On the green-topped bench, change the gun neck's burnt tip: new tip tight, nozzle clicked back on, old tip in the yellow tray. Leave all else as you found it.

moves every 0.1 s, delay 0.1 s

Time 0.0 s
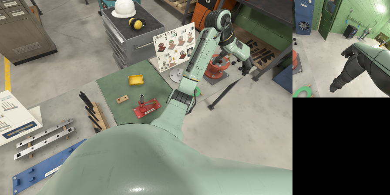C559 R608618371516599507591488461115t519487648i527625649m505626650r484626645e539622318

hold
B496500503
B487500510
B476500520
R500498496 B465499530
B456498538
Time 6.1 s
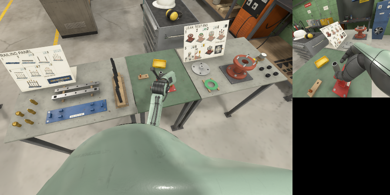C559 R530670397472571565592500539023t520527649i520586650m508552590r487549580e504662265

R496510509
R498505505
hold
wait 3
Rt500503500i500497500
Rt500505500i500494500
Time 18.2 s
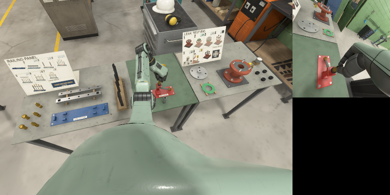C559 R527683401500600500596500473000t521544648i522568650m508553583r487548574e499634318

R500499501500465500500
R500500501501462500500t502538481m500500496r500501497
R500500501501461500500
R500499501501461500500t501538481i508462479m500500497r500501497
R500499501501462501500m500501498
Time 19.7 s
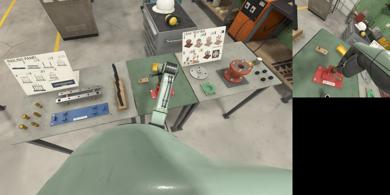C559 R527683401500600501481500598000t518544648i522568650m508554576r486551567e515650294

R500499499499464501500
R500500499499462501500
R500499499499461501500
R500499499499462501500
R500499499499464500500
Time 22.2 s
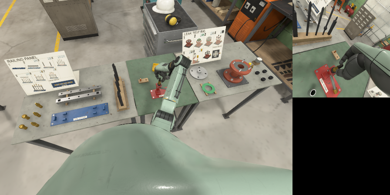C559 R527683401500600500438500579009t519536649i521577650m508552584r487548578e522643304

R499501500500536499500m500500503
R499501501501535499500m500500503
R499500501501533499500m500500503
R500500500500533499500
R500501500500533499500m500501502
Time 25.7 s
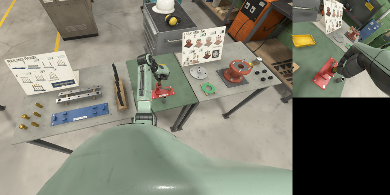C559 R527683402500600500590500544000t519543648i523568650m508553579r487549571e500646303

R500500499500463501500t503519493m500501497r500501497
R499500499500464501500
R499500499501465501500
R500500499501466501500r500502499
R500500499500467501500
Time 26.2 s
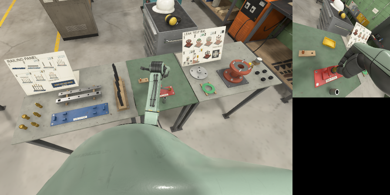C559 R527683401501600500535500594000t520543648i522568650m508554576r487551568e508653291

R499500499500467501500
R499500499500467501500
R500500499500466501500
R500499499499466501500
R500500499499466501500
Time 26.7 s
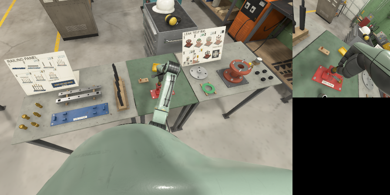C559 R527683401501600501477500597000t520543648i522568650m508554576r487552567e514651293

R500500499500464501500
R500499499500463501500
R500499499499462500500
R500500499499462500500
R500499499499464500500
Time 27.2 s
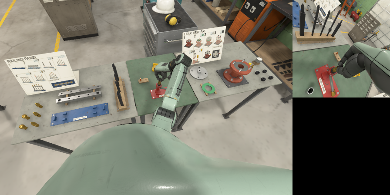C559 R527683401500600501415500553000t520543648i522568650m508554576r487552567e525637310

R500499499499468500500
R500499499499472500500
R500499499500475500500
R500499499500485500500
hold
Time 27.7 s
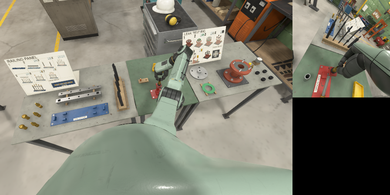C559 R527683401500600500400500507000t520543648i522568650m508554576r487552567e529621323

hold
Rt503514496i503485495
Rt501505499i501495499
R500499499500502500500t500499500i499500500
R500500499500504500500i499500500
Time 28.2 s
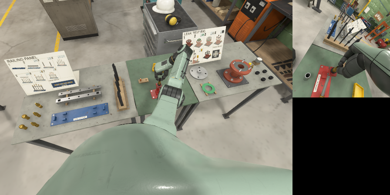C559 R527683401500600500400500507000t519542649i522569651m508554576r487552567e529621323

R500500500500509500500i500500499
R500500500500515500500t500500499i500501499
R500500500500523500500t501498499i500503499
R500500500500529500500t501494500i499507500m500499503r500498503
R500500500500532500500t501494501i499507500m500500505r500497507
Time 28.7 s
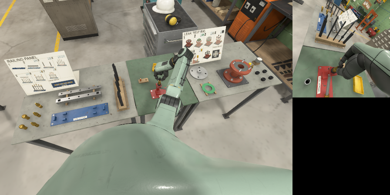C559 R527683401500600500409500541006t519538648i521573650m508553577r487552568e527633314

R500500500500535500500t500497501i499504500m500497507r500497508
R500500500501537499500t500501500i499500500m500499508r500499507
R499500500501538499500t500502500i500499500m500501505r500499505
R499500500500537500500m500502504
R499501500500536500500m500500503r500500502
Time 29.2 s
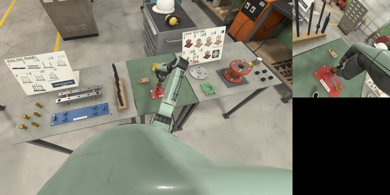C559 R527683401499600499457500590009t520536649i521576650m508553586r487548578e518648298

R500501500501535499500m500500502
R500500500500534499500m500500502
R500500500500534499500
R499501500500534499500
R499500501500534499500
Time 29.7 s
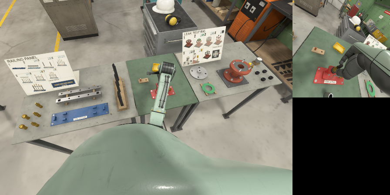C559 R527683401499600500523500597009t520537649i521576650m508553589r487549579e510653291

R500500501499533499500
R500500500499533499500
R499501500499534498500
R499501501499535498500
R499500501499537499500
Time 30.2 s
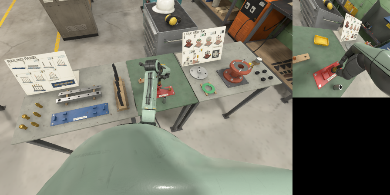C559 R527683401499600501578500563009t520537649i521576650m508553589r487549579e503651296

R499500500499538499500
R500500500499539499500
R500500501499540500500
R499499500499532500500
R500498500498516499500
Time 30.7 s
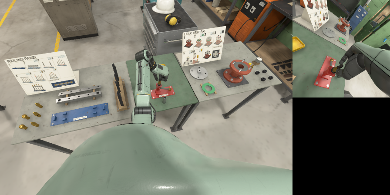C559 R527683401500600502600500497009t520537649i521576650m508553589r487549579e499639312

hold
R499499499499500500500
hold
Rt500503500i500497500
Rt500505500i501495500
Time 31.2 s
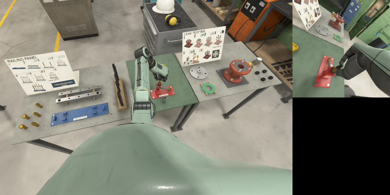C559 R527683401500600500600500493008t520537649i521576650m508553589r487549579e498638314

Ri501495500
Rt500505500i501495500
Rt499504500i500495500
Rt499500500i500499500
Rt501506498i501493498m500500499r500500499
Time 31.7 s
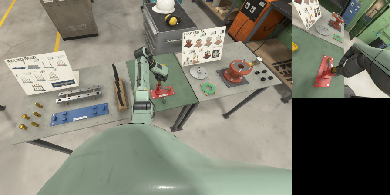C559 R527683401500600500600500494000t520542649i521570651m508553589r487549579e498638314

Rt501514495i502486495m500499496r500500496
Rt502519493i503481492
R500500500m500500496r500500496
R500500500500492500500t502519494i503481493m500500496r500500497
R500500500500477500500m500500496r500500497
R500500500500465500500m500500496r500501497
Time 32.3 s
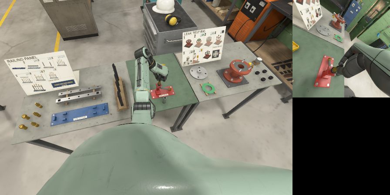C559 R527683401500600500600500499000t519544648i522569650m508552584r487549574e499639312

R500500500500461500500
R500500500501461501500m500500496r500501497
R500500500501462501500
R500500500501463500500m500501497r500501497
R500500500501464500500
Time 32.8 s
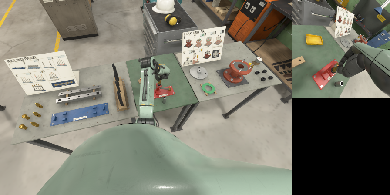C559 R527683401500600499572500569000t519544649i521569650m509552578r487550569e504651294

R500500500500465501500
R500500500500466501500
R500500500501467501500
R500500500501467501500
R499500500500466500500
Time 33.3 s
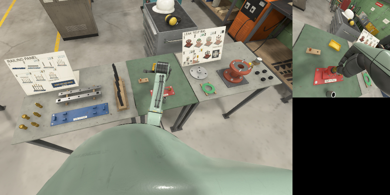C559 R527683401500600500514500599000t519544649i521569650m509553577r487551568e511653291

R499500500500466500500
R499500500500466501500
R500500500499465501500
R500500500499464501500
R499500500500463500500
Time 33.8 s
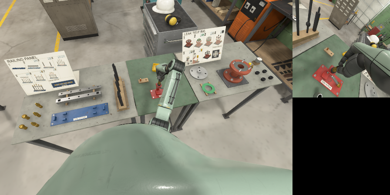C559 R527683401500600500449500586000t519544649i522569650m509553577r487551568e520645301

R499500500500463500500
R499500499500462501500
R499500500499465501500
R499500500499470500500
R499500499500472500500
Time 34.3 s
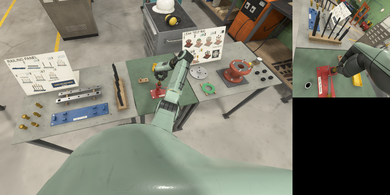C559 R527683401500600500408500539000t519544649i522569650m509553577r487551568e527633314

R499500499500476500500
R499500499500487500500t504519493m500501499r500501500
hold
hold
Rt502513496i502488496
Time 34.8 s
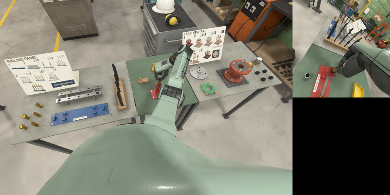C559 R527682401499600501400499506000t519543649i522568650m509554576r487552568e529621323

R499500499499501499500t500503499i500497499
R499500499499503499500t500499500i500501500
R500500499500505499500
R500500500500509500500t501500500i500501500
R500500500500515500500t501500500i500501500
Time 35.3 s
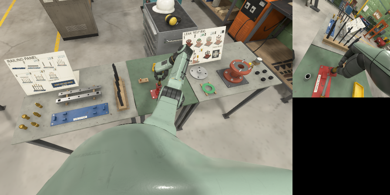C559 R527682401500600500401500511002t518541649i521570650m509554576r487552568e529622323

R500500500500523500500t501497500i499504500
R500501500500529500500t501495500i499506500m500500502r500498504
R500500499501532500500t501495500i499504500m500497506r500499506
R500500499501535499500t501498500i500502500m499498510r500499506
R500501500500538499500m499499505r500499506
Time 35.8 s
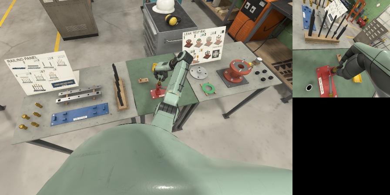C559 R527682401500600500423500564009t520536649i521576650m508552582r487550573e524640307

R500501500500538500500t500501500m500500503r500499505
R500500500501537500500m500499504r500499504
R499500500501536499500
R499500501500535499500m500500503r500499502
R500500501500535499500m500501502r500500501
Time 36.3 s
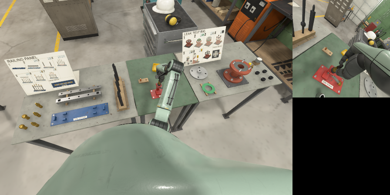C559 R527682401499600500477500597008t520536649i521576650m508551588r487549579e516650295

R500500501500534499500
R500501500500534499500m500501501
R500500500500533499500
R500500500500533499500
R500500501500534498500
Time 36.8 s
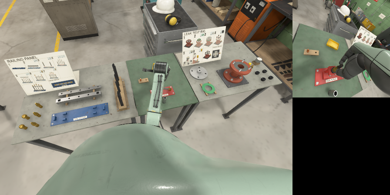C559 R527682401499600500547500588008t520536649i521576650m508552589r487549580e507653291

R499500501499534498500
R499500501499535499500
R500500501499537499500
R500500500499538499500
R499500500499539499500
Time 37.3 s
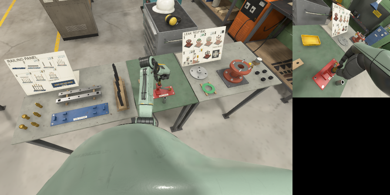C559 R527683401499600501593500538008t520536649i521576650m508552589r487549580e501647302

R499500500499540499500
R500499500499533499500
R500498500499516500500
R500499500499504500500
hold
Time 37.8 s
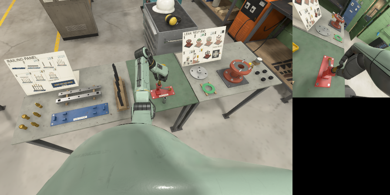C559 R527683401500600501600500493008t520536649i521576650m508552589r487549580e499638313

hold
Rt500504500i500496500
Rt500506500i501495500
Rt500506500i501494500
R500499500t500506500i501494500
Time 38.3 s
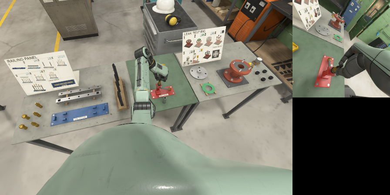C559 R527683401500600500600500493002t520541649i522572650m508552589r487549580e499638313

Rt499501500i500494500
Rt500507498i500493498m500500499r500500499
Rt501515495i502487495m500500496r500500496
Rt502521492i503481492
R500500500500492500500m500500496r500500496
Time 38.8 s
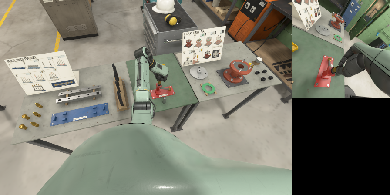C559 R527683401500600500600500494000t519543649i522569651m508552587r487549577e498638314

R500500500500477500500t502521493i503479492m500500496r500500497
R500499499500465500500i504480492m500500496r500500497
R500499499500461500500m500500496r500501497
R500500500500461500500
R500500500501462501500m500500496r500501497
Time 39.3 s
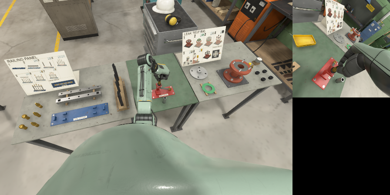C559 R527683401501600499585500553000t519544649i523569651m508553580r487550572e501649299

R500500500501463501500
R500500500501464500500t503521493m500501497r500501497
R500500500500465500500
R500500500500467501500
R500500500500467501500m500501499r500501499
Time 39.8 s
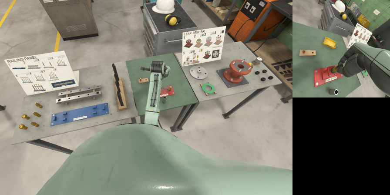C559 R527683401501600500533500595000t519544649i523569651m508554576r487551568e508653291

R499500500500467501500
R499500500500467501500
R499500500500466501500t504520493
R499500500500465501500
R499500500500465501500
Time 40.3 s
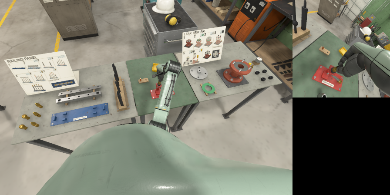C559 R527682401501600500468500595000t519544649i523569651m508554576r487552567e516649296

R499500500500464501500
R499500499500463500500
R499500500500463500500
R499500500499463501500t505521492
R499499499499465501500
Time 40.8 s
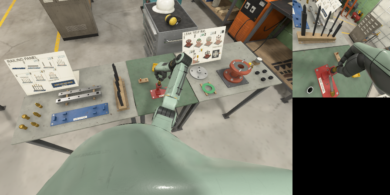C559 R527682402500600500414500551000t519544649i523568650m508554576r487552567e525636311

R499499499500469500500
R499500499500472500500
R499499499499476500500
R499499499499487500500
hold
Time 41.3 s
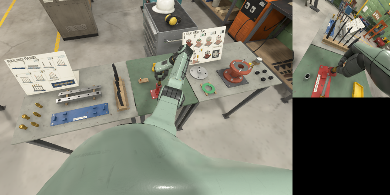C559 R527682401499600500400499507000t520543649i523568650m508554576r487552567e529622323

R499499499500500499500
hold
Rt503514496i501487496
Rt501503499i500497499
R499500499500502500500t500499500i500501500
R500500499500503500500
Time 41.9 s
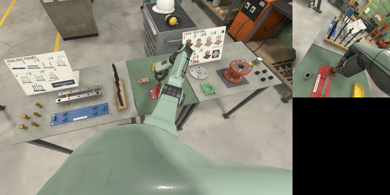C559 R527682401500600500400500506000t520543649i523569651m508554576r487552567e529620324

R500500499500505499500i500501500
R500500500500510499500t501500500i500501500
R500500500500517500500t501497500i500504500
R500500500500525500500t501494499i499506499m500499505r500498504
R500500499500530500500i498505500m500498509r500499506
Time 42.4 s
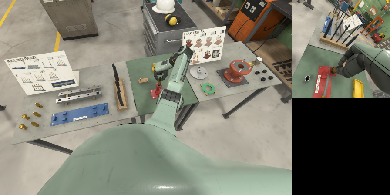C559 R527682401500600500402500522004t519540649i523571651m508554576r487552567e528626319

R500500499501533500500t500498500m500498509r500499506
R500501500501536499500m500498505r500499507
R500501500500538500500t500501500m500499504r500499506
R500500500500537500500m500500503r500499504
R500500500501536499500r500499502
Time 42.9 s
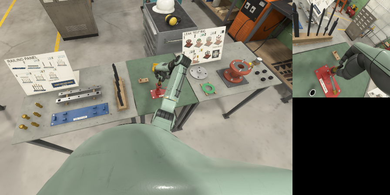C559 R527682401500600499436500577008t520536649i521576651m508551586r487549578e522644303

R499500500501536499500m500501502
R499500500500535499500
R500500501500534499500
R500500501500534499500
R500501500500534499500
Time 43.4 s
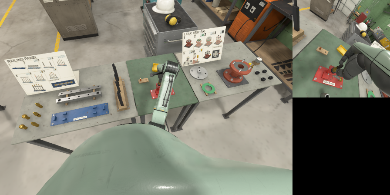C559 R527682401499600500506500600008t520536649i521576651m508552589r487548580e511652291

R500500500500534499500
R500500500500534499500
R499500501500534499500
R499500501499534499500
R500500501499535499500
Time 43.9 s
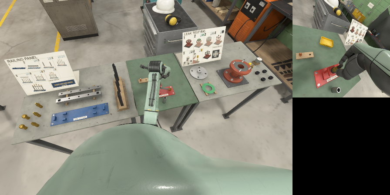C559 R527682401499600501565500576008t520536649i521576651m508552589r487548580e504651295

R500500501499537499500
R500500500499538499500
R499500500499539499500
R499499501498540499500
R500498501498530499500
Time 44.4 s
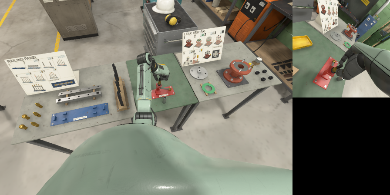C559 R527683401499600501599501513008t520536649i521576651m508552589r487548580e499641310

R500499500499513499500
hold
R500499499
hold
hold
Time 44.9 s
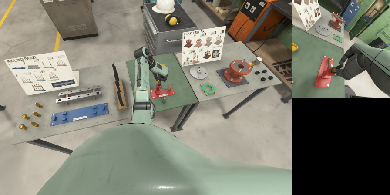C559 R527682401500600501600500493008t520536649i521576651m508552589r487548580e498638314

hold
R500500501
hold
R500500500
hold
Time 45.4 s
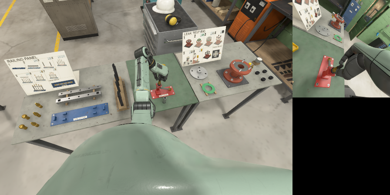C559 R527682401500600500600500494008t520536649i521576651m508552589r487548580e498638314

hold
Rt500501500i500496499
Rt500504500i500494500
Ri500494500
Rt500504500i501495500
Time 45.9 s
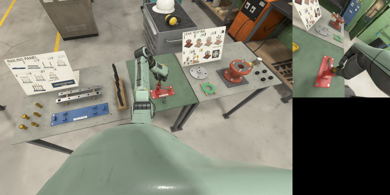C559 R527682402500600500600500494003t520539649i521571651m508552589r487548580e498638314

Rt500504500i501494500
Rt499504500i500499500
Rt500503499i501495498
Rt501510496i502488495m500500497r500501497
Rt502517494i503480493m500499496r500500496
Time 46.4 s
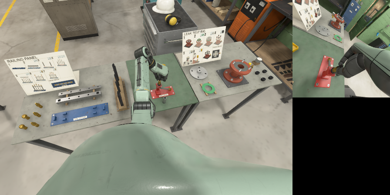C559 R527683401500600500600500494000t520542648i522569650m508552589r487548579e498638314

Rt502518494i503480492m500500496
R499499500500496500500m500500496r500500497
R499499500500482500500m500500496r500500497
R499499500500468500500m500500496r500500497
R500499499500461501500m500500496r500501497
